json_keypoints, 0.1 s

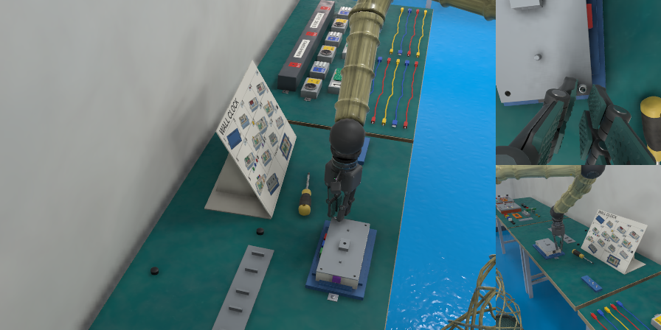R 551 -111 68, -1 -2 -100, 91 -42 0, 15. Base. Camera 480 1161 1105, 20 -79 -58, -97 -25 0
{"arm": {"points": [552.0, -109.0, 188.2, 535.6, -103.5, 68.1, 567.3, -118.2, 68.2]}, "base": [0.0, 0.0, 0.000]}

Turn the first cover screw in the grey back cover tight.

{"arm": {"points": [553.6, -110.4, 184.9, 543.6, -109.5, 64.9, 562.9, -115.0, 65.0]}}
